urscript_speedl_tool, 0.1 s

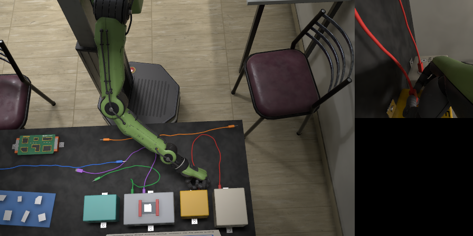R 65 1437 249, 10 68 -73, 99 -7 7, 2, tips 22 34 106, 18 58 108, 7 45 63, -10 43 55. Base. Camera 1471, -2 93 37, 100 2 0

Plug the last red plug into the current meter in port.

speedl(in_tool([-0.021, -0.009, -0.075, 0.00, 0.10, -0.06]), a=5)
rq_move(233)
set_thumb([-0.005, -0.024, 0.001])
set_index([-0.001, 0.028, 0.000])
set_middle([0.000, -0.005, 0.015])
set_ring([0.000, -0.005, 0.015])
set_base([0.000, 0.000, 0.00])
